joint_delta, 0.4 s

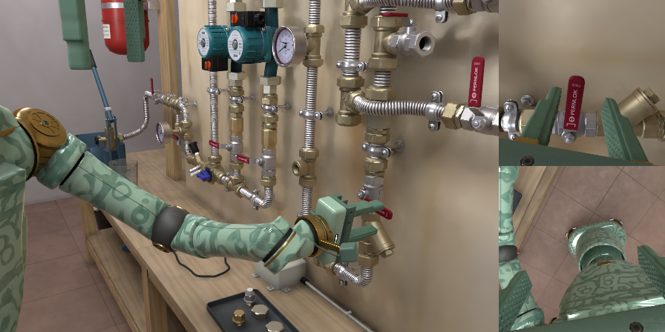R joints 162 -5 -102 54 -89 143 -172, 410 40 658, 0 0 -100, 0 -100 0, 110. L joints 59 22 -39 82 108 94 -56, 727 349 356, 71 70 0, -13 13 -98, 42. Torso joints 211. Camera 697 -436 687, -24 93 -29, 97 25 0

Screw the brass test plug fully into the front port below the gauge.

R500500500500500499500500 L474489498554457554456500
